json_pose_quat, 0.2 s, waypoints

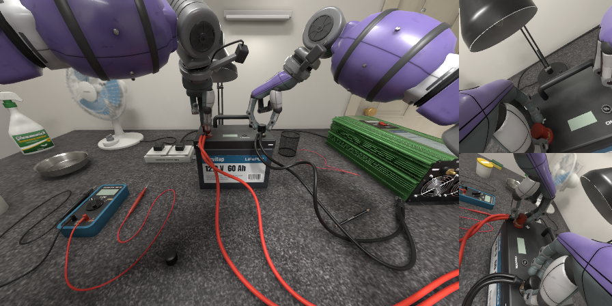R 616 -94 210, -1 -1 -100, 52 86 -1, 21, tips 15 30 124, 24 66 125, 7 66 125, -10 41 60. L 613 63 213, -1 0 -100, -98 -20 1, 24, tips 16 -27 124, 24 -66 125, 6 -66 125, -10 -40 64. Base. Head 0 29. Camera 202 0 347, 88 0 -48, 0 -100 0
{"right": {"position": [0.616, -0.094, 0.210], "rotation": [0.006, -0.268, -0.963, 0.005], "gripper": 0.021, "thumb": [0.015, 0.030, 0.124], "index": [0.024, 0.066, 0.125], "middle": [0.007, 0.066, 0.125], "ring": [-0.010, 0.041, 0.060]}, "left": {"position": [0.613, 0.063, 0.213], "rotation": [0.003, 0.775, -0.632, -0.002], "gripper": 0.024, "thumb": [0.016, -0.027, 0.124], "index": [0.024, -0.066, 0.125], "middle": [0.006, -0.066, 0.125], "ring": [-0.010, -0.040, 0.064]}, "base": [0.000, 0.000, 0.000], "head": [0.000, 0.498]}

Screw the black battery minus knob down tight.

{"right": {"position": [0.616, -0.093, 0.211], "rotation": [0.002, -0.066, -0.998, -0.001], "gripper": 0.015, "thumb": [0.016, 0.038, 0.122], "index": [0.023, 0.064, 0.124], "middle": [0.006, 0.062, 0.124], "ring": [-0.010, 0.040, 0.065]}, "left": {"rotation": [0.001, 0.888, -0.459, -0.003], "gripper": 0.017, "thumb": [0.015, -0.030, 0.124], "index": [0.023, -0.062, 0.125], "middle": [0.006, -0.062, 0.125], "ring": [-0.010, -0.040, 0.066]}}
